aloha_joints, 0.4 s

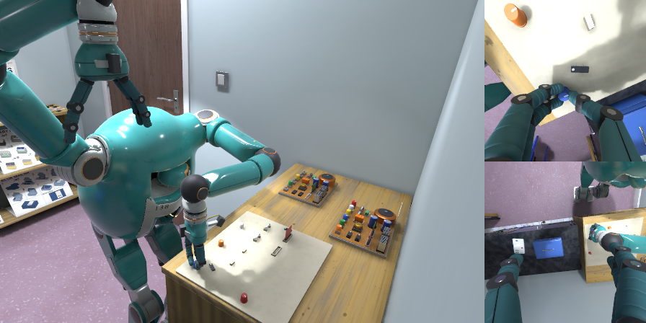R joints 29 146 29 85 -31 113 121, 330 -291 448, 0 0 -100, 0 100 0, 126, tips 0 -75 146, 12 74 147, -12 74 147. L joints 108 18 -71 95 -97 95 72, 379 -117 28, 1 1 -100, 89 -45 0, 5, tips 0 12 144, 12 -10 146, -12 -10 146. Torso joints 401. Base. Camera 850 -575 624, -54 74 -40, 79 61 5
[1.877, 0.307, -1.234, 1.661, -1.698, 1.650, 1.264, 0.04, 0.000, 0.012, 0.144, 0.012, -0.010, 0.146, -0.012, -0.010, 0.146, 0.507, 2.557, 0.509, 1.492, -0.538, 1.980, 2.111, 1.00, 0.000, -0.075, 0.146, 0.012, 0.074, 0.147, -0.012, 0.074, 0.147, 0.401, 0.000, 0.000, 0.000]

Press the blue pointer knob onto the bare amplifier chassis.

[1.897, 0.388, -1.186, 1.755, -1.643, 1.694, 1.286, 0.00, 0.000, -0.002, 0.137, 0.012, 0.002, 0.141, -0.012, 0.002, 0.141, 0.506, 2.558, 0.510, 1.491, -0.537, 1.979, 2.111, 1.00, 0.000, -0.075, 0.146, 0.012, 0.074, 0.147, -0.012, 0.074, 0.147, 0.402, 0.000, 0.000, 0.000]
